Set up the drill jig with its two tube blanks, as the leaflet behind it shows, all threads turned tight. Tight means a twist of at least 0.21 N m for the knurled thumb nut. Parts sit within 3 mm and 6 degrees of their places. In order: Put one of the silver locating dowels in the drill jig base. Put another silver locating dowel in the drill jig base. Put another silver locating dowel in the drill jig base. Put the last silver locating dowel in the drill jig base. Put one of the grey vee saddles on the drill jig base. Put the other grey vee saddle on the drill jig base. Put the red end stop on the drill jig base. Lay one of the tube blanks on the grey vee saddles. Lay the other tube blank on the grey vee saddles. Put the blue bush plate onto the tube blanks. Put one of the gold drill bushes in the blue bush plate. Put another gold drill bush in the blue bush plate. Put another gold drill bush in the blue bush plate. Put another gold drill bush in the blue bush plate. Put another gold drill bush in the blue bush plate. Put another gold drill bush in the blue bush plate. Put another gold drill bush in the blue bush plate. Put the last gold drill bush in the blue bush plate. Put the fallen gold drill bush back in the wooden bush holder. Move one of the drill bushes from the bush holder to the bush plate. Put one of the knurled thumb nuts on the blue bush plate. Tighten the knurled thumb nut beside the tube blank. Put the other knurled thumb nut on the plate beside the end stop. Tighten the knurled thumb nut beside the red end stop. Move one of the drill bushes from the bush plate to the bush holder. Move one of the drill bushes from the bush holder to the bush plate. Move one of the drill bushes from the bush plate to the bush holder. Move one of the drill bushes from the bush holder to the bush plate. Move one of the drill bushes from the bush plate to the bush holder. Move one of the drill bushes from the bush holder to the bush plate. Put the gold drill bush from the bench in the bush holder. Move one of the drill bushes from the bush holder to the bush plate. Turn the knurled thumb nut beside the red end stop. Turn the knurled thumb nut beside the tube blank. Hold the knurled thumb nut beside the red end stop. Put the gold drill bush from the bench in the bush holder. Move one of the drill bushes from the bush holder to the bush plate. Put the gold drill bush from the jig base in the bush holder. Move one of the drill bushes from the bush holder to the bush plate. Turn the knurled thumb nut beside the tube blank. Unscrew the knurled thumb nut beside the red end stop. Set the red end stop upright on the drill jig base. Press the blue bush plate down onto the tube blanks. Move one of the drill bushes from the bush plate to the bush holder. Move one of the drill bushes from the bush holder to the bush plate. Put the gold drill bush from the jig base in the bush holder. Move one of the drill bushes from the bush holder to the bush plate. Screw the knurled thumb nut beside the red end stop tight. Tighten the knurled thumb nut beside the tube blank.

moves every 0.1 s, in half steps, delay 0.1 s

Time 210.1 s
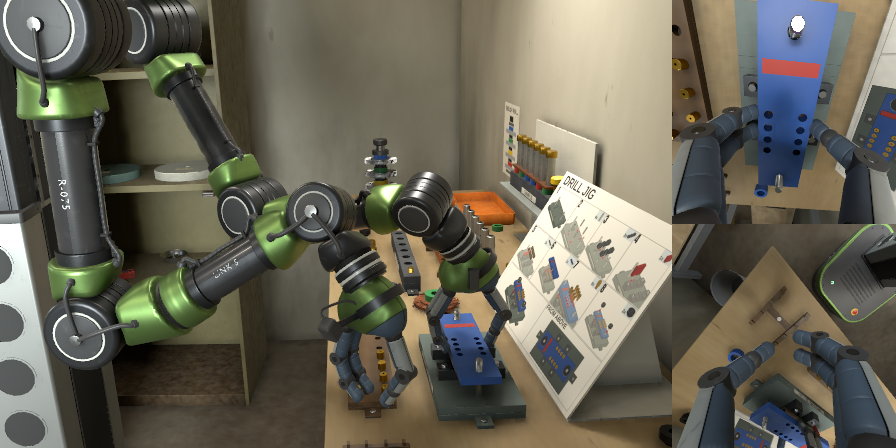C517 R508608422500600500422500563020t500481645i512518646m488518646e415588440 L547617471499600501600501499052t500536645i512466647m488466646e460573520

L497500504t500487498i500511498m500511498
Lt500496500i500504500m500504500
Lt500501500i500499500m500499500
Lt500502500i500498500m500498500
Lt500503500i500497500m500497500
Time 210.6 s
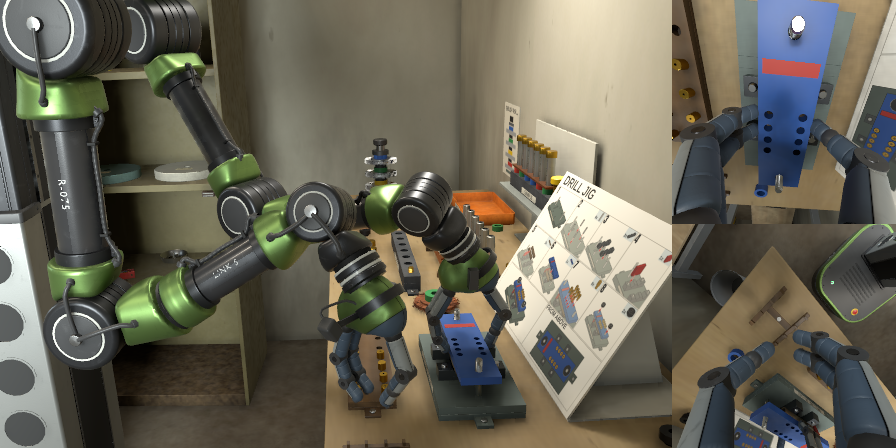C517 R507608422500600500422500563020t500481645i512518646m488518646e415588440 L547617471499600501600501499054t500537645i512466647m488466647e460573520

Lt500503500i500496500m500496500
L498498501t500510500i500489500m500489500
Lt500508500
hold
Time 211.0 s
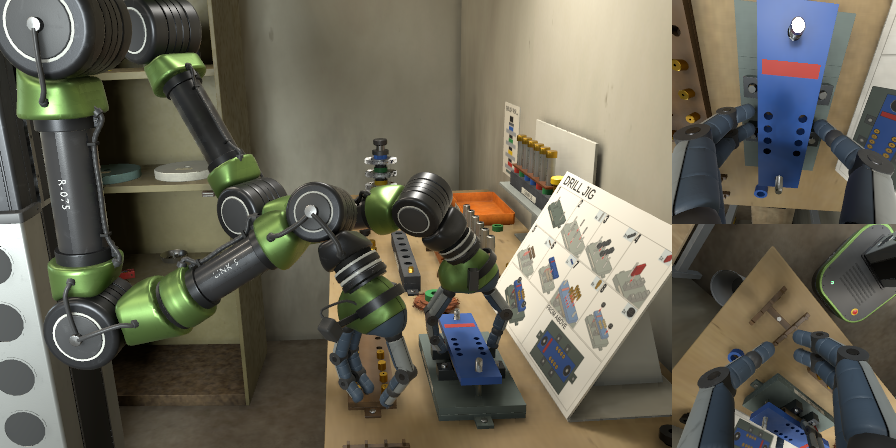C517 R508608422500600500422500563020t500481645i512518646m488518646e415588440 L547617471499600501600501499070t500545645i512458647m488458647e460573520

hold
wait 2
L498494501
L497476504
R498498505 L497456508500498500500
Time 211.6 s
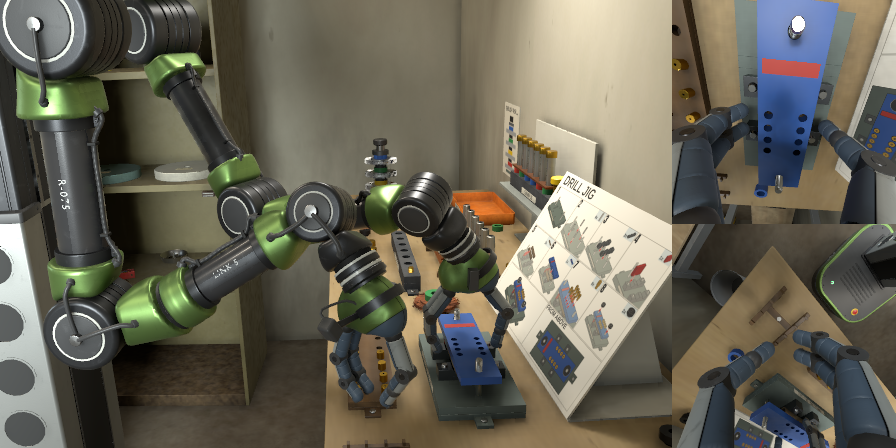C517 R508608422500600500422500563020t500481645i512518646m488518646e415588440 L547617471499600501600501499077t500547645i512453647m488453646e460573520

R496498529500498500500 L491444533500492500500
R494496558500494500500 L487446566500484500500
R491496597501492502500 L480456602500476500500
R490496629501490502500 L477466630500470500500
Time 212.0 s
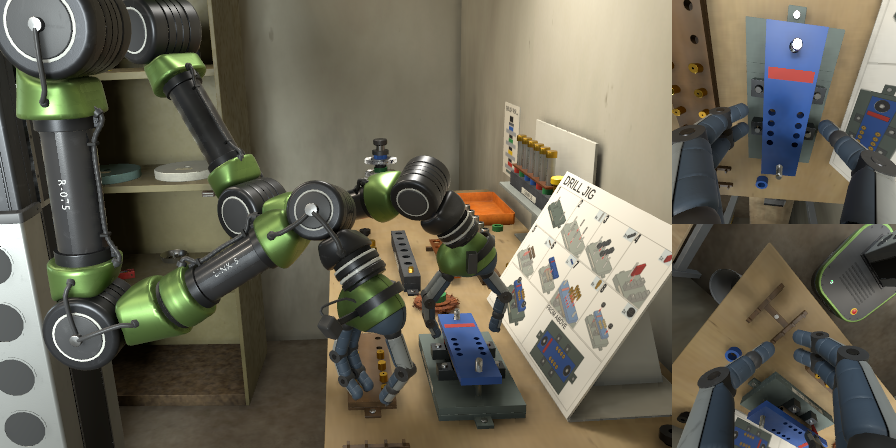C517 R507608425500600500421500562020t500481645i512518646m488518646e415588440 L546610474499600501600501502077t500548645i512453647m488453646e460573521

R488498647504488503500 L473474645500466500500
R489500655504488503500 L474480651500464500500
R488504658504488503500 L472486652500464500500
R488508658504488503500 L472490652500464500500
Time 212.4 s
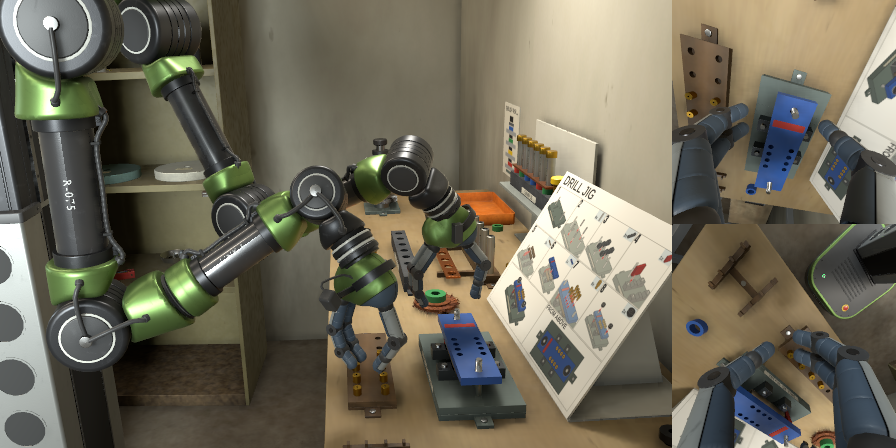C517 R506608446499600501418499557020t500481645i512518646m488518646e416588439 L543605494499600500598501519077t500548645i512453647m488453646e455578530

R487516654504488503500 L471492653500464500500
R488524647504488503500 L471494655501464502500
R488534629504488503500 L471494653501464502500
R490542606504490503500 L472496652503466501500
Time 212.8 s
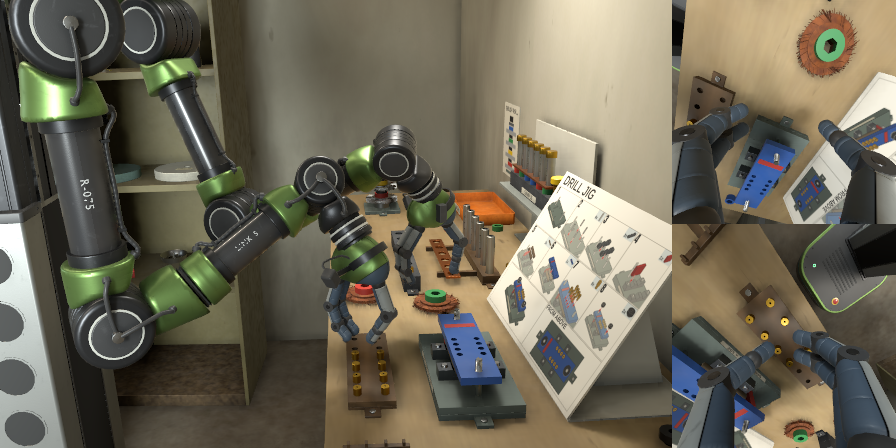C517 R505610469497600501415497552020t500481645i512518646m488518646e422588440 L539604518499600499593501537077t500548645i512453647m488453646e449582539

R494544571 L472498652502466499500
R495544542503496501500 L472498652502466499500
L472500652502464499500
R496518506 L471500651502464499500
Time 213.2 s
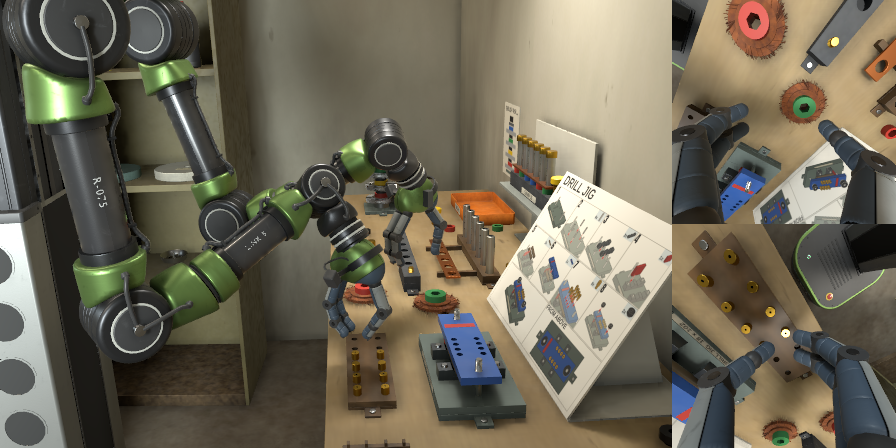C517 R504616483496600502413495548020t500481645i512518646m488518646e425588443 L536604542499600499584501554077t500548645i512453647m488453646e444584546

R498506501500498500500 L472502652502464499500
L472502652502464499500
L472502652500464500500
L472504652500466500500
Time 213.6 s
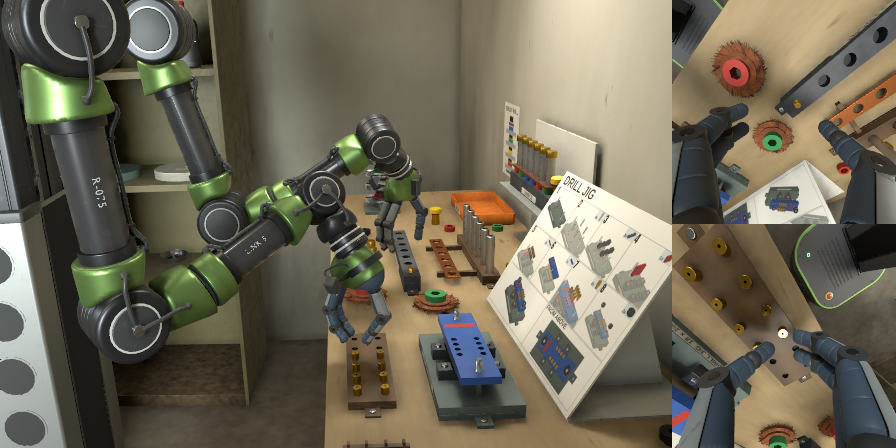C517 R504619484496600503412495547020t500481645i512518646m488518646e424588442 L532604565500600499573501569077t500548645i512453647m488453646e441585551

L471506651503466501500
L471506651503466501500
L471506651503464501500
L471508651502464499500
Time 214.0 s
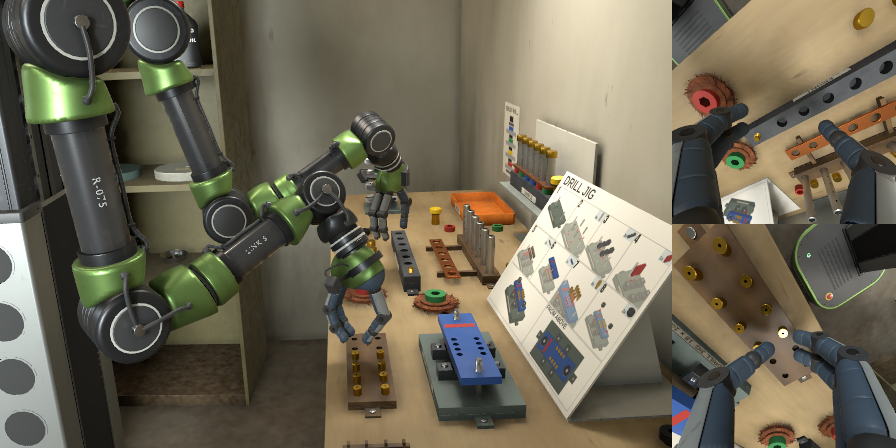C517 R504619484496600502412495547020t500481645i512518646m488518646e424588442 L529605586500600499561501580077t500548645i512453647m488453646e442585556

L472510652502464499500
L472510652502464499500
L471512651502464499500
L473514650502464499500
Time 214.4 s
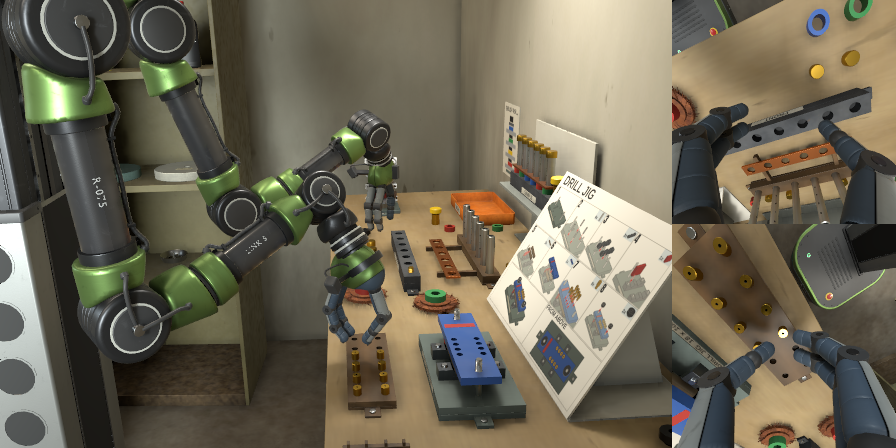C517 R504619484496600502412495547020t500481645i512518646m488518646e424588442 L524607612500600499542501591077t500548645i512453647m488453646e444584563

L473518650502464499500
L472520648503466501500
L473522645503466501500
L474526638502468499500
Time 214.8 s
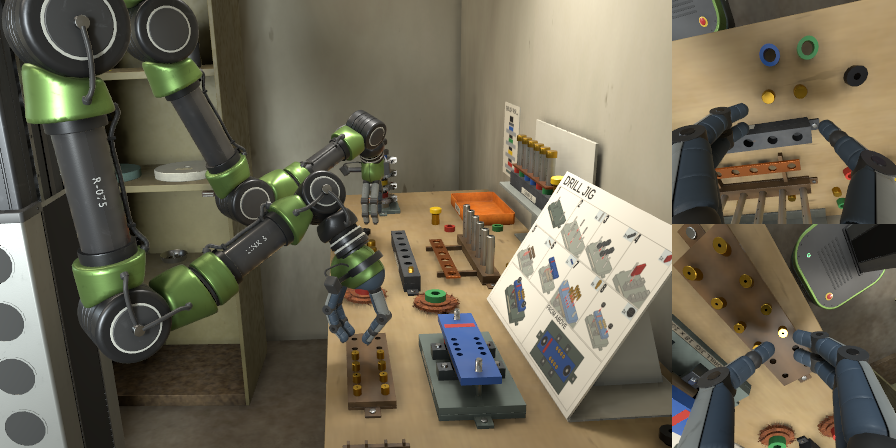C517 R504619484496600502412495547020t500481645i512518646m488518646e424588442 L521609632500600499526501596077t500548645i512453647m488453646e449580572

L476530622502470499500
L480534602502474499500
L484534574502480499500
L489532547502484499500
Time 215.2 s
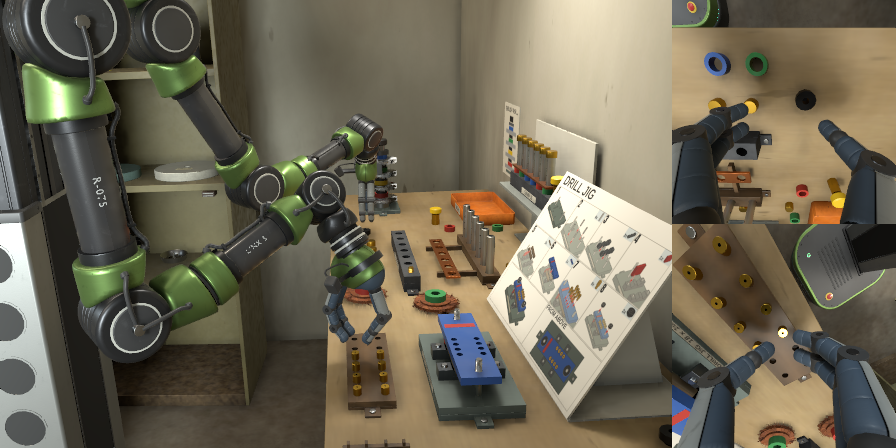C517 R504619484496600502412495547020t500481645i512518646m488518646e424588442 L518614654500600499510501600077t500548645i512453647m488453646e453576582

L494522525
hold
hold
hold
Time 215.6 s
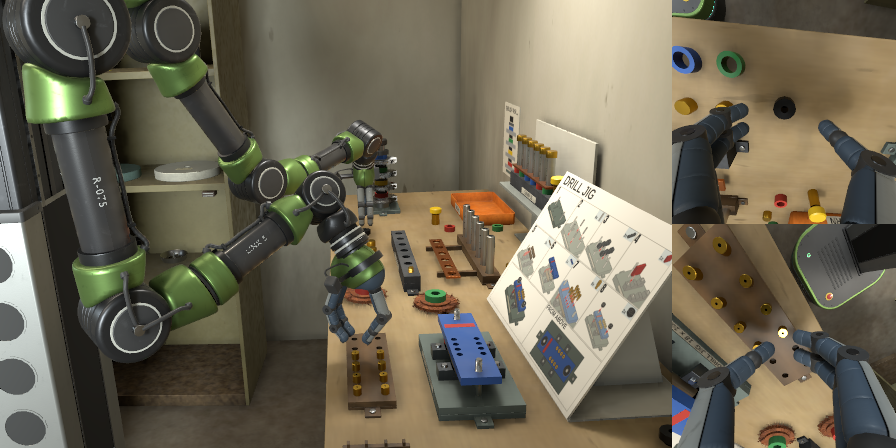C517 R504619484496600502412495547020t500481645i512518646m488518646e424588442 L517619662501600499501501600077t500548645i512453647m488453646e454574585

L497498499
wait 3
L498496496
L497496495
hold
hold
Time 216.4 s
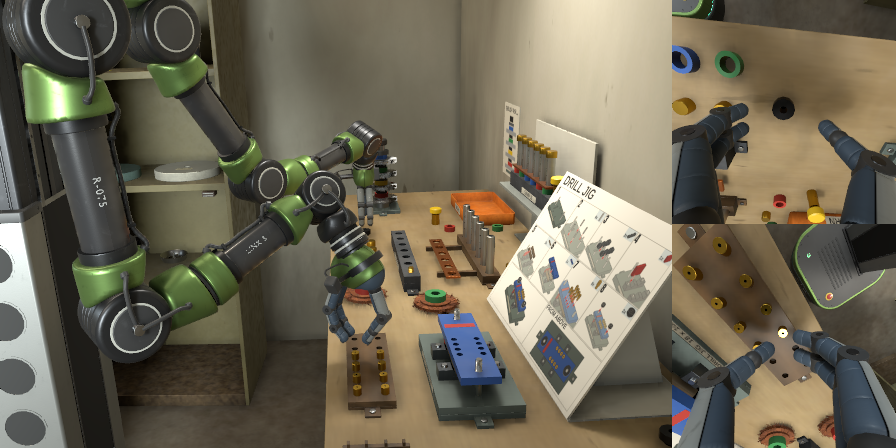C517 R504619484496600502412495547020t500481645i512518646m488518646e424588442 L517619662501600500501500600077t500548645i512453647m488453646e454574585

L498498496
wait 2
R497512499
R496526497
R496538497
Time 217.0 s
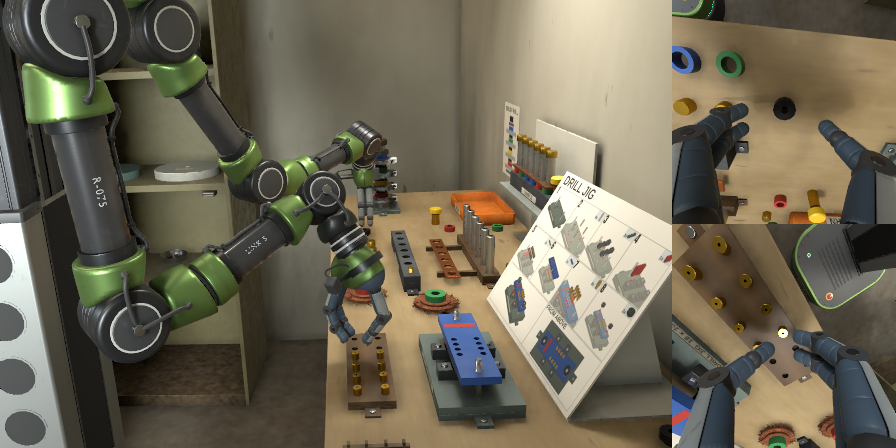C517 R504619484496600502412495547020t500481645i512518646m488518646e424588442 L517619662501600500501500600077t500548645i512453647m488453646e454574585

R498540496
R499530498
R499518498
hold
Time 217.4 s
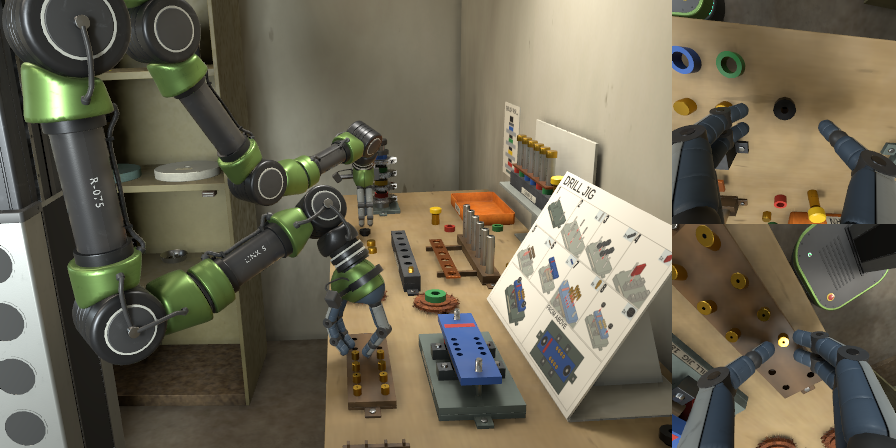C517 R504625484496600502412495547020t500481645i512518646m488518646e423588441 L517619662501600500501500600077t500548645i512453647m488453646e454574585

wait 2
Rt500503500i500496500m500497500
Rt500504500i500495500m500496500
Rt500504500m500496500
Rt500504500i500495500m500496500
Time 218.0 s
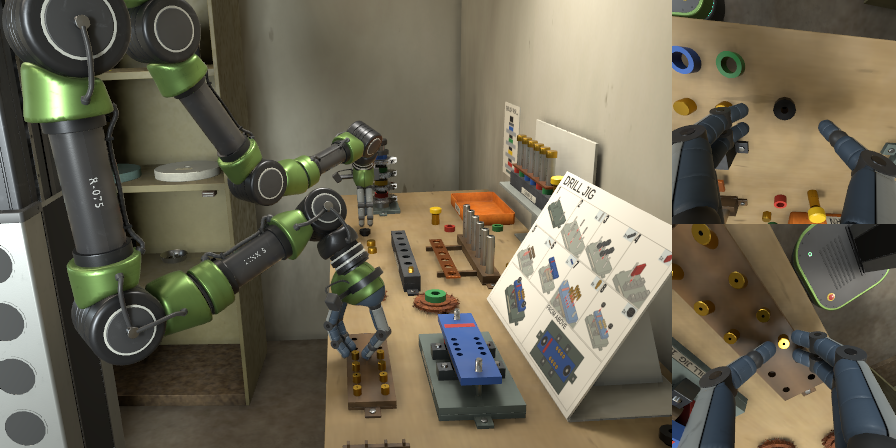C517 R504626484496600502412495547015t500483645i512515647m488515646e423588441 L517619662501600500501500600077t500548645i512453647m488453646e454574585

Rt500504500i500495500m500496500
Rt500504500i500495500m500496500
Rt500499500i500500499m500496500
Ri500500499m500496500
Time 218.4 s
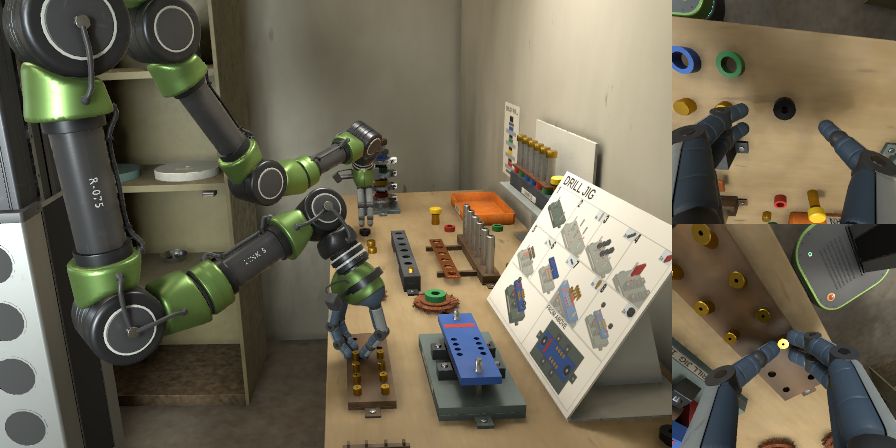C517 R504626484496600502412495547007t500487645i512511647m488511646e423588441 L517619662501600500501500600077t500548645i512453647m488453646e454574585

Rm500496500
Rm500496500
Rt500502500i500499500m500500499
Rt500506498i500496499m500498499
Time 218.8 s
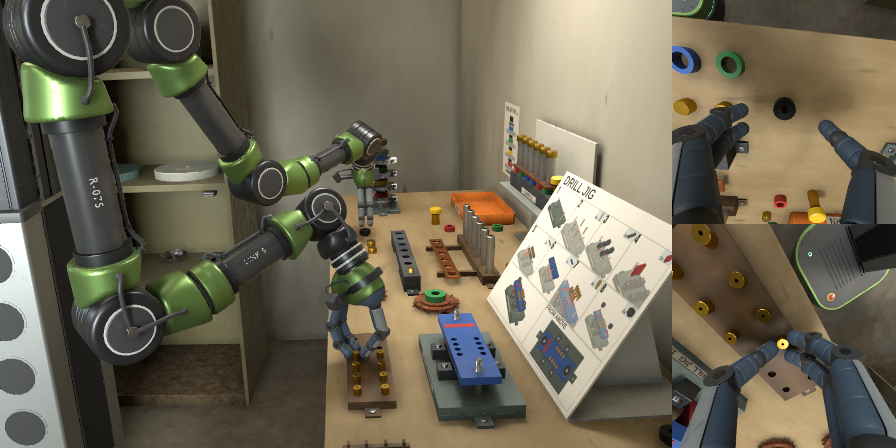C517 R504626484496600502412495547007t500486645i512512646m488506646e423588441 L517619662501600500501500600077t500548645i512453647m488453646e454574585

R499494498t500507497i500495498m500498498
R499472498t500506498i500494498m500497499
R506446495499502498500t500504499
R532424483497502495500t500503499
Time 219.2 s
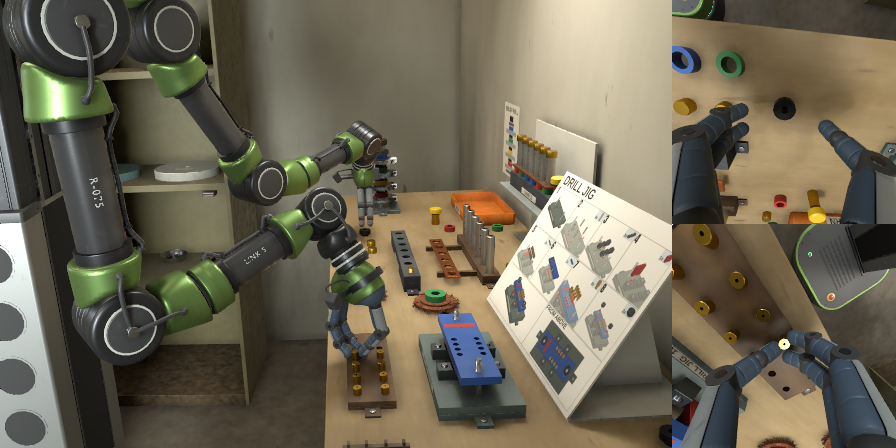C517 R504625484496600502412495547002t500489644i512512646m488504645e423588441 L517619662501600500501500600077t500548645i512453647m488453646e454574585

R563414470497500493500i500493498
R594420456496500491500
R616432445496500491500
R628450439495500489500
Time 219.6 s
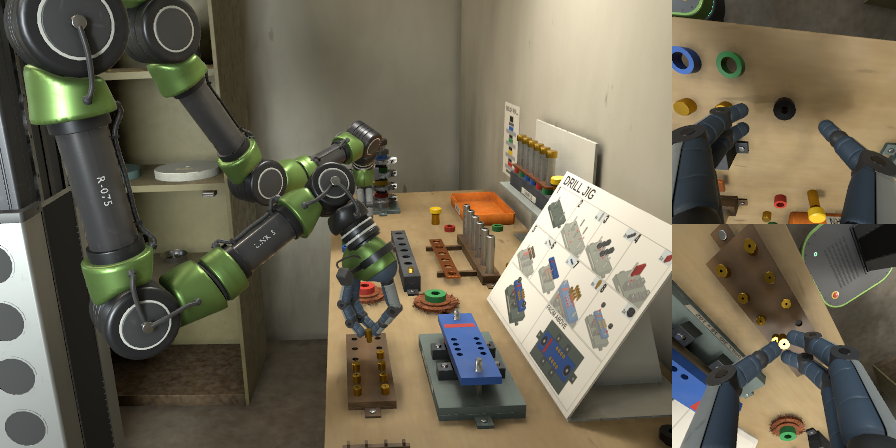C517 R512613481499600501412498548002t500489644i512512647m488503645e429588445 L516619662501600500501500600077t500548645i512453647m488453646e454574585

R634462437495500489500
R634474437492500488500
R628484439493500490500
R616498445495500489500
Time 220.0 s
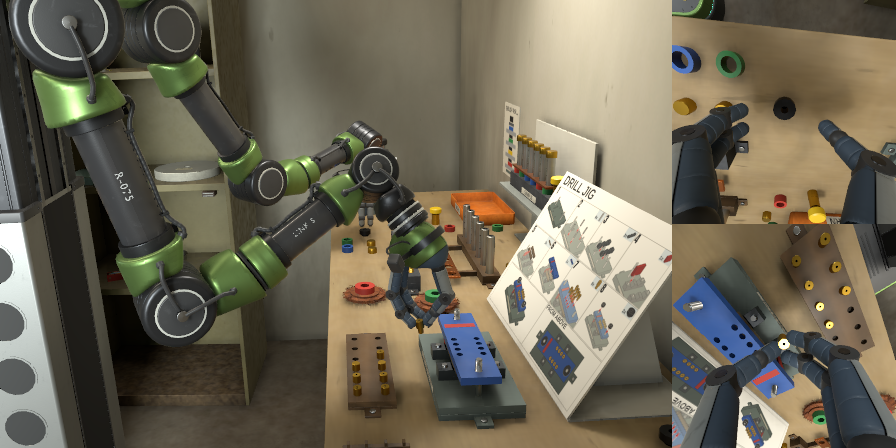C517 R532606472503600499412504548002t500488645i512511647m488503645e442585449 L517619662501600500501500600077t500548645i512453647m488453646e454574585

R600508453496500491500
R570520465497500493500
R543526478497500495500
R521522488
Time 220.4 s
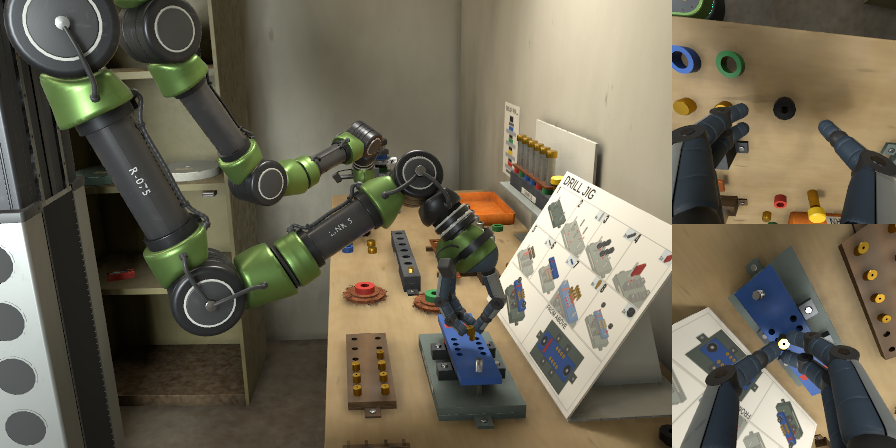C517 R549607464508600496412509548002t500488645i512511647m488503645e451583450 L517619662501600500501500600077t500548645i512453647m488453646e454574585

hold
hold
hold
hold
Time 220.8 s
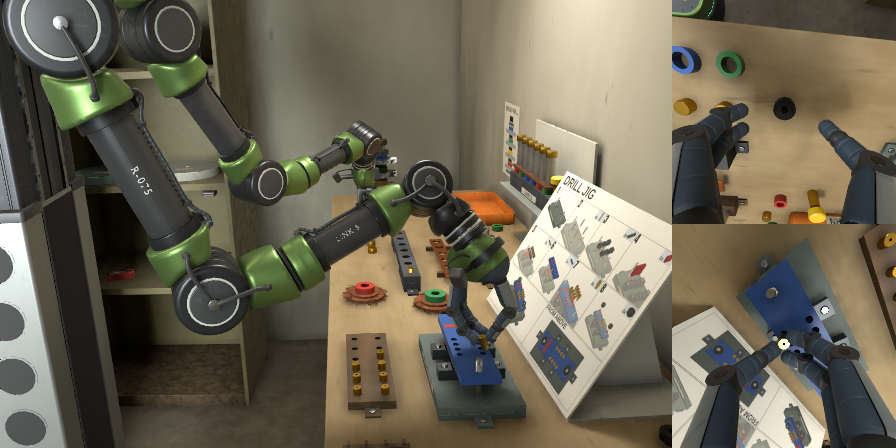C517 R552610463509599495413510548002t500488645i512511647m488503645e452582450 L516619662501600500501500600077t500548645i512453647m488453646e454574585

hold
R499506498500500504500
R499510498501500511500
R497510499
R496506500502500508500
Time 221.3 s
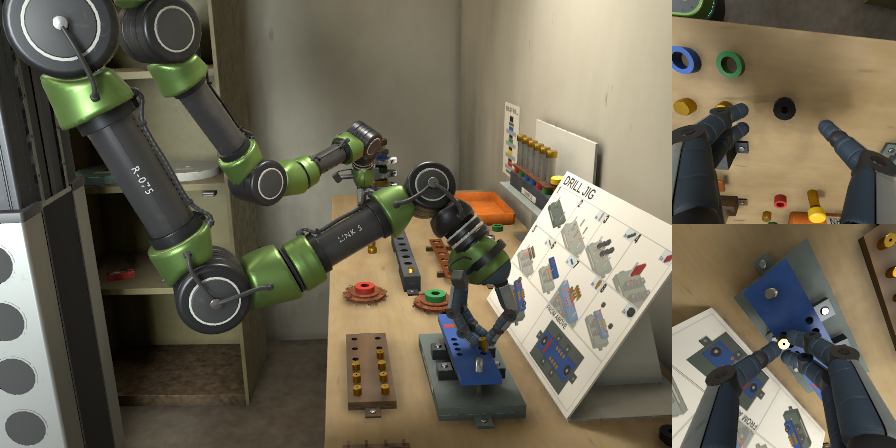C517 R552611463506600495412508548002t500488645i512511647m488503645e453582450 L516619662501600500501500600077t500548645i512453647m488453646e454574585

R497504499506500513500
R502502495509500518500t500503499i500493497
R506502493511500524500
R506502493511500524500
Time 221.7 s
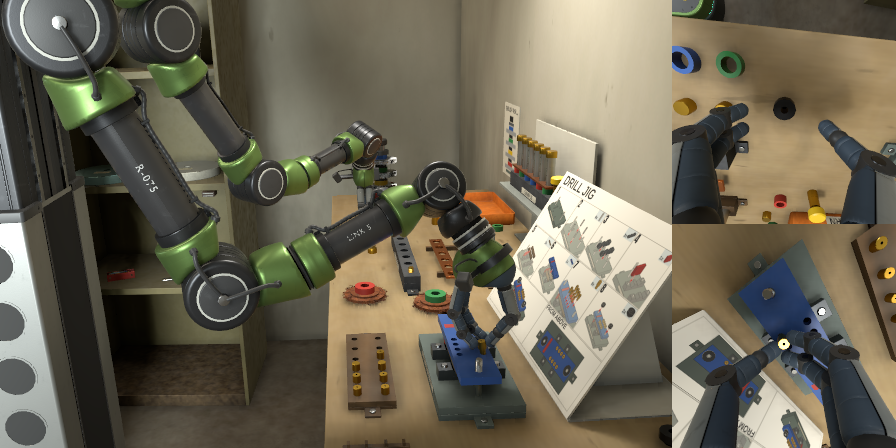C517 R551612463499600498412500548002t500488645i512511647m488503645e456581450 L516619662501600500501500600077t500548645i512453647m488453646e454574585

R505500496
R502500495506500508500
hold
hold
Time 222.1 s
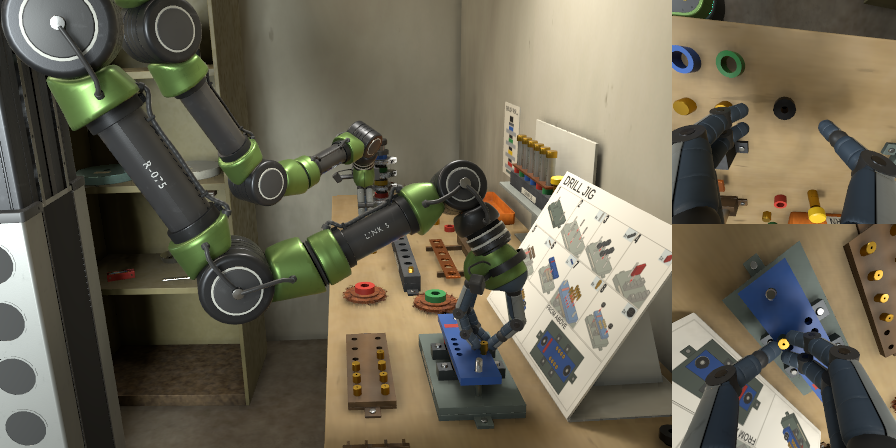C517 R552612462490600502412491547002t500488645i512511647m488503645e461579450 L517619662501600500501500600077t500548645i512453647m488453646e454574585

R497498499
hold
hold
R499502498
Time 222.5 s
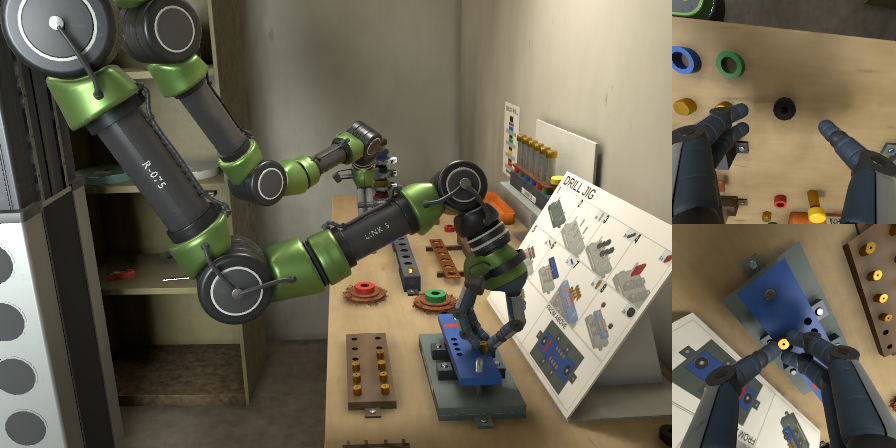C517 R552612462490599503412490547002t500488645i512511647m488503645e461579450 L516619662501600500501500600077t500548645i512453647m488453646e454574585

R499506498
hold
R496504497
hold
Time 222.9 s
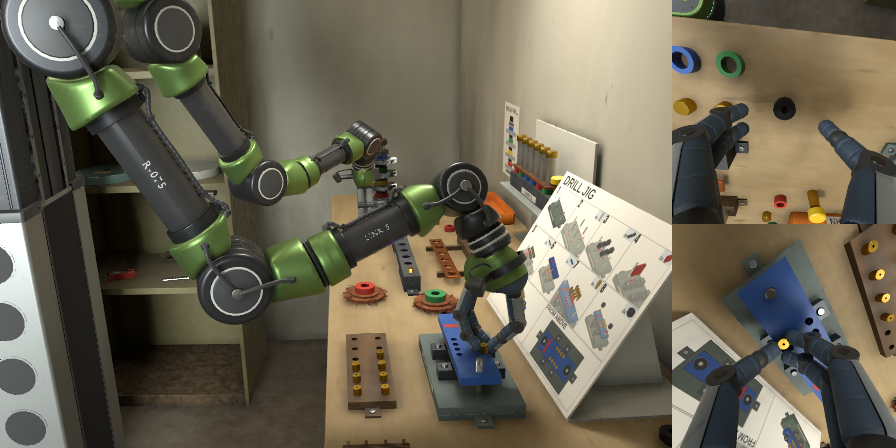C517 R552613462490600503412490547002t500488645i512511647m488503645e461579450 L517619662501600500501500600077t500548645i512453647m488453646e454574585

hold
hold
Rt500502500i500494498 Lt500495500i500504500m500504500
Rt500501500i500498499 Lt500487500i500512500m500512500
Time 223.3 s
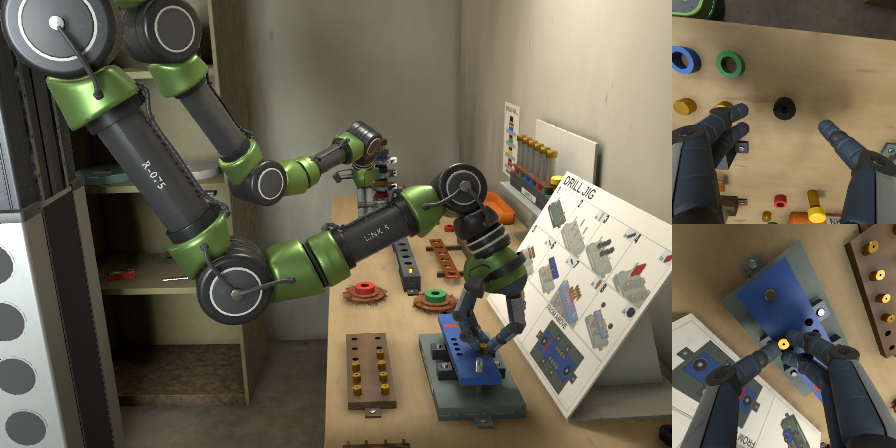C517 R552613462490600503412490547002t500488645i512511647m488503645e461579450 L517619662501600500501500600077t500547645i512453647m488453646e454574585

Rt500499500i500501500m500501500 Lt500487500m500512500
Rt500498499i500503500m500503500 Lt500494500i500511500m500511500
Rt500497499i500503500m500504500 Lt500495500i500504500m500504500
Rt500496500i500504500m500505500 Li500503500m500503500
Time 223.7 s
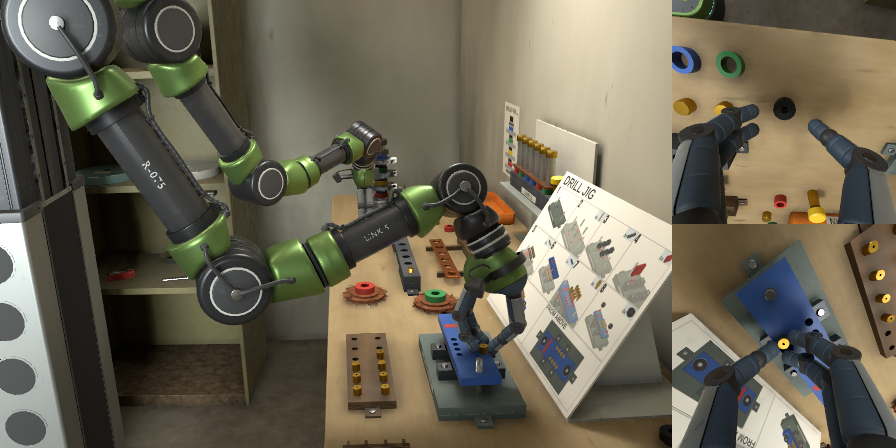C517 R552613462490600503412490547006t500486645i512513647m488505644e461579450 L517619662501600500501500600052t500536645i512466647m488466647e454574585

Rt500496501i500504500m500510501 Lt500495499i500504499m500503499
Rm500510502 Lt500489498i500509498m500509498
Ri500502500m500508502 Lt500498500i500502500m500502500
Rt500499500 Lt500503501i500499501m500499501
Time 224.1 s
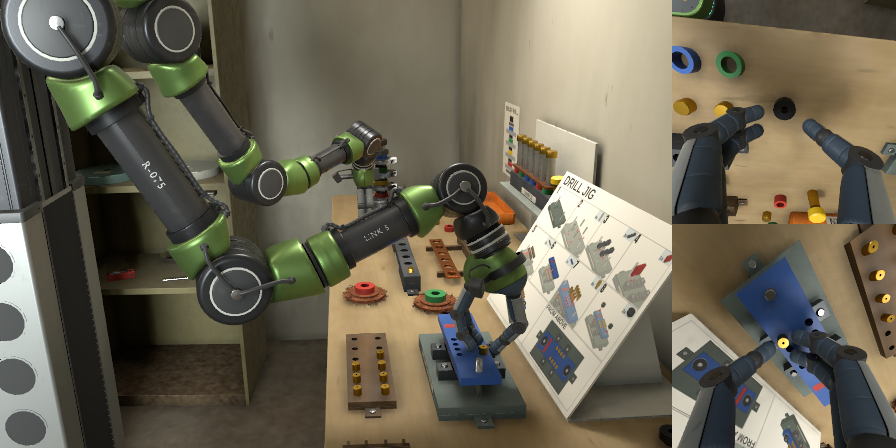C517 R552613462490600503412490547016t500482645i512517647m488514646e461579450 L517619662501600500501500600038t500527644i512472646m488472645e454574585

Li500497501
hold
R499496498m500501500
R497480499
R491464500
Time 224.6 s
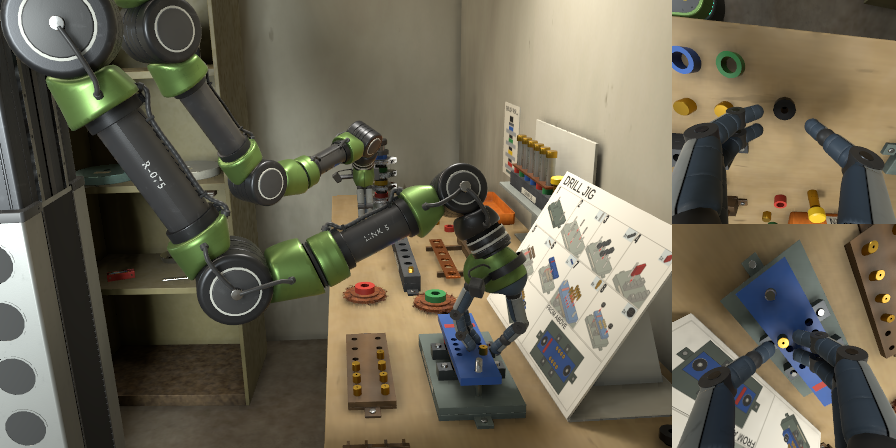C517 R552613462490600503412490547019t500481645i512518647m488517647e461579450 L517619662501600500501500600045t500532645i512469647m488470647e454574585

R468456506
R440460513499500498500
R405472523
R380486528501500497500
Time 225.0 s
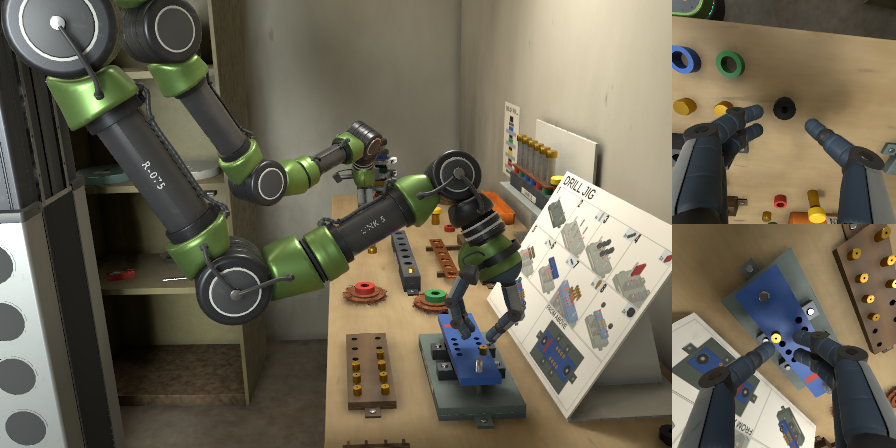C517 R549608463491600503412491547019t500481645i512518647m488518647e459579450 L517619662501600500501500600045t500532645i512469647m488469647e454574585

R366500530501502497500
R362514532500502496500
R362524532
R367536532501500497500
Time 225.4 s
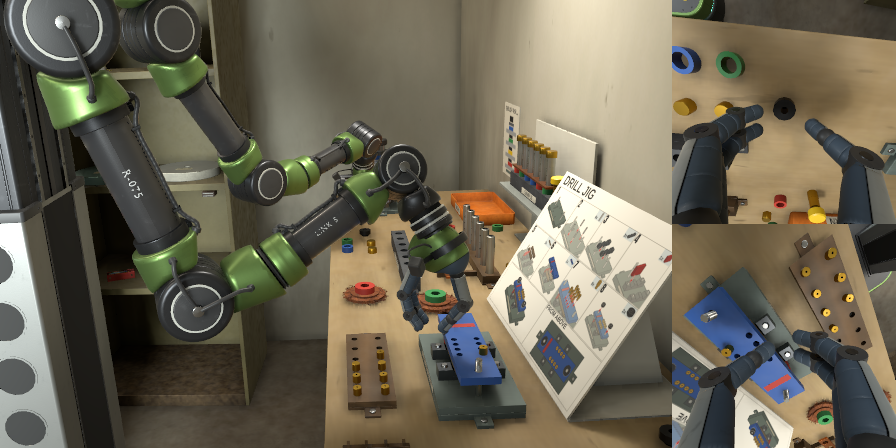C517 R530607468493600503413493548019t500481645i512518647m488518647e444585448 L516619662501600500501500600045t500532645i512469647m488469647e454574585

R374548528501500497500
R388558526
R415568518501500497500
R443570511
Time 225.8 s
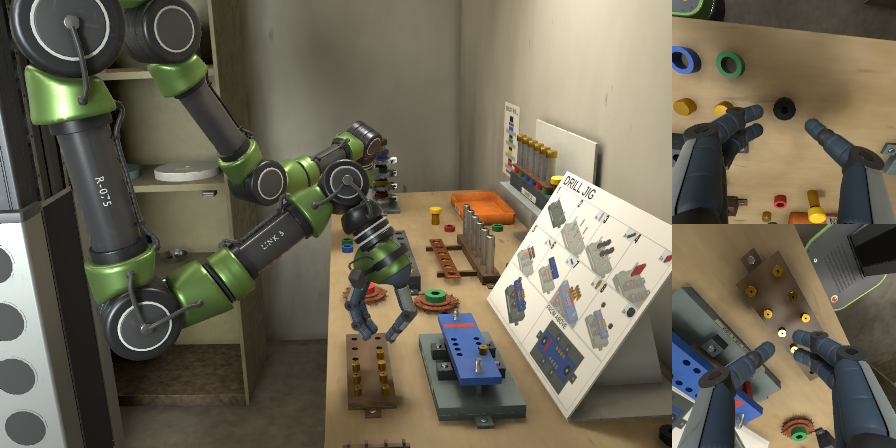C517 R511613473495600502412495548019t500481645i512518647m488518647e427588443 L516619662501600500501500600045t500532645i512469647m488469647e454574585

R469564506
R486552502
R493534499
hold
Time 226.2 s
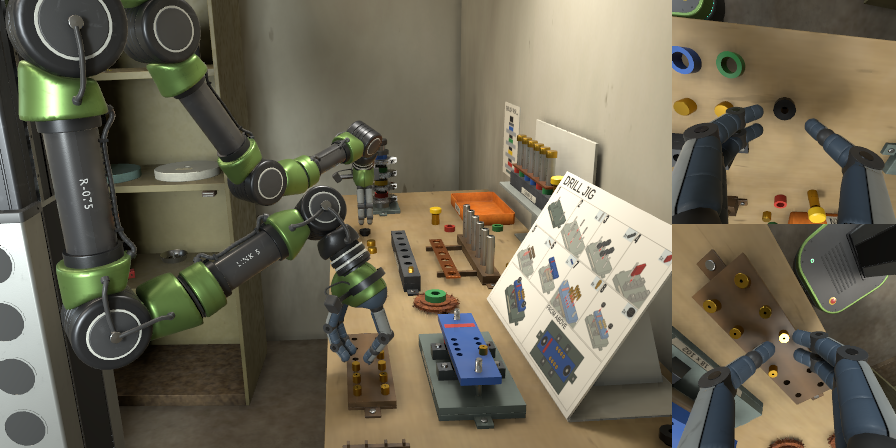C517 R504623475496600503412495548019t500481645i512518647m488518647e419588439 L516619662501600500501500600045t500532645i512469647m488469647e454574585

hold
hold
hold
R499500498t500504500i500495500m500495500
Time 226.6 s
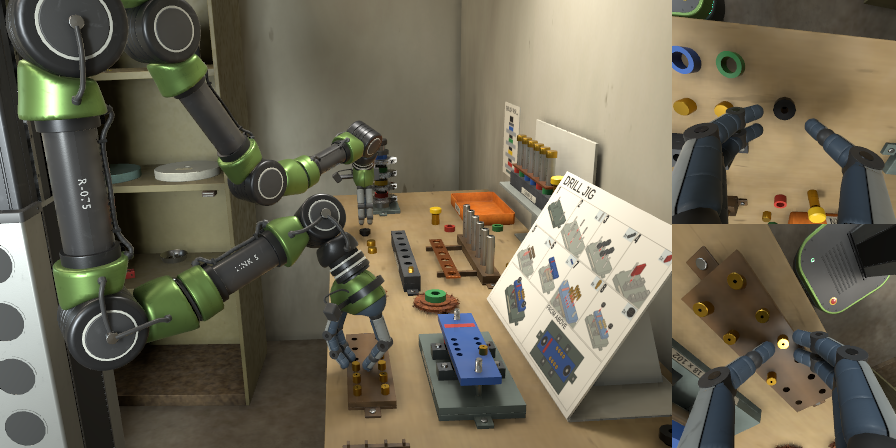C517 R504626475496600503412495548019t500481645i512518647m488518647e418588438 L516619662501600500501500600045t500532645i512469647m488469647e454574585

hold
Rt500504500i500495500m500495500
Rt500504500i500494500m500495500
Rt500504500i500494500m500495500
